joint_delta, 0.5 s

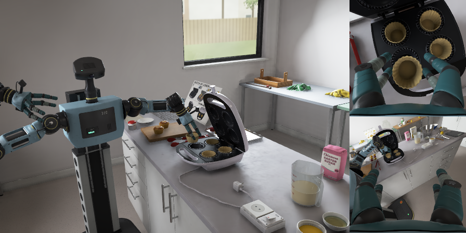R joints 23 73 43 119 -47 90 -84, 318 -269 406, 45 79 -41, 79 -57 -22, 112, tips 19 -66 131, 19 66 131, -19 66 131, -19 -66 131. L joints 44 79 -26 124 -117 113 1, 418 430 147, 23 42 -88, 87 -49 0, 64, tips 19 40 131, 19 -40 131, -19 -40 131, -19 40 131. Torso joints 675. Base. Camera 1547 -449 700, -79 53 -30, 56 82 -5

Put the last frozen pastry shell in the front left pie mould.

L435565484485498385500501t500500500i500500500m500503499r500496500 B500500500
